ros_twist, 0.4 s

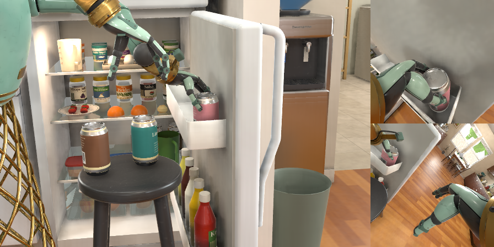R 391 -202 955, 0 0 -100, 100 0 0, 81, tips 13 -10 103, 18 89 104, 3 90 105. L 559 62 826, 50 -32 -81, -53 -84 0, 59, tips 12 -4 104, 17 -76 105, 3 -76 105. Camera 391 -1070 1110, 10 95 -28, 99 -11 -2

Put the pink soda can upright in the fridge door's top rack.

right_twist: {linear: {x: 0.000, y: 0.000, z: 0.000}, angular: {x: 0.00, y: 0.00, z: 0.00}}
right_gripper: {position: 0.081}
right_thumb: {thumb_x: 0.000, thumb_y: 0.000, thumb_z: 0.000}
right_index: {index_x: 0.000, index_y: 0.000, index_z: 0.000}
right_middle: {middle_x: 0.000, middle_y: 0.000, middle_z: 0.000}
left_twist: {linear: {x: -0.001, y: 0.000, z: -0.004}, angular: {x: 0.01, y: 0.00, z: -0.01}}
left_gripper: {position: 0.045}
left_thumb: {thumb_x: 0.005, thumb_y: 0.000, thumb_z: 0.000}
left_index: {index_x: 0.000, index_y: 0.000, index_z: 0.000}
left_middle: {middle_x: 0.000, middle_y: 0.000, middle_z: 0.000}
